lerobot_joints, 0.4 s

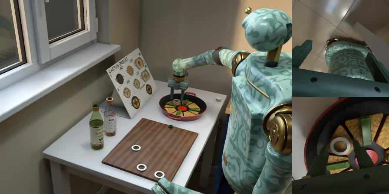R joints 13 79 -34 51 119 -72 -87, 283 -725 803, 0 -1 -100, -94 35 0, 50. L joints 7 -2 -12 98 40 -122 53, 377 165 709, 0 0 -100, 0 -100 0, 110. Torso joints 336. Base. Camera 442 931 1662, 1 -89 -46, -100 -4 4
{"right_j1.pos": 13.4, "right_j2.pos": 79.2, "right_j3.pos": -34.4, "right_j4.pos": 51.2, "right_j5.pos": 119.1, "right_j6.pos": -72.1, "right_j7.pos": -86.6, "right_grip.pos": 46, "left_j1.pos": 7.2, "left_j2.pos": -2.4, "left_j3.pos": -11.7, "left_j4.pos": 97.7, "left_j5.pos": 39.8, "left_j6.pos": -121.9, "left_j7.pos": 53.4, "left_grip.pos": 100, "t1.pos": 336.4, "forward.pos": 0.0, "left.pos": 0.0, "turn_left.pos": 0.0}

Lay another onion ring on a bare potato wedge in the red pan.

{"right_j1.pos": 8.7, "right_j2.pos": 88.0, "right_j3.pos": -35.8, "right_j4.pos": 72.2, "right_j5.pos": 117.3, "right_j6.pos": -66.6, "right_j7.pos": -70.9, "right_grip.pos": 51, "left_j1.pos": 7.2, "left_j2.pos": -2.4, "left_j3.pos": -11.7, "left_j4.pos": 97.6, "left_j5.pos": 39.7, "left_j6.pos": -121.9, "left_j7.pos": 53.4, "left_grip.pos": 100, "t1.pos": 336.4, "forward.pos": 0.1, "left.pos": 0.1, "turn_left.pos": 0.0}
